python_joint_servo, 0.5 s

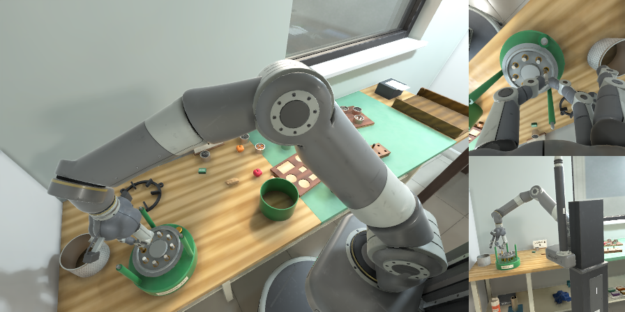R joints -20 39 25 81 -38 73 -4, 573 376 180, 2 2 -100, 85 52 3, 4, tips 0 -15 175, 30 101 174, 0 12 178, -30 101 174. Torso joints 736. Camera 184 353 767, 48 -50 -72, -74 -67 -4
arm.servo_j([-0.349, 0.681, 0.430, 1.421, -0.657, 1.269, -0.074])
arm.gripper.move(0.004)
arm.move_thumb(0.000, -0.015, 0.175)
arm.move_index(0.030, 0.101, 0.174)
arm.move_middle(0.000, 0.012, 0.178)
arm.move_ring(-0.030, 0.101, 0.174)
torso.move(0.736)

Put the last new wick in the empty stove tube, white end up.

arm.servo_j([-0.323, 0.674, 0.459, 1.461, -0.665, 1.203, -0.029])
arm.gripper.move(0.000)
arm.move_thumb(0.000, 0.011, 0.161)
arm.move_index(0.030, 0.099, 0.174)
arm.move_middle(0.000, -0.027, 0.154)
arm.move_ring(-0.030, 0.099, 0.174)
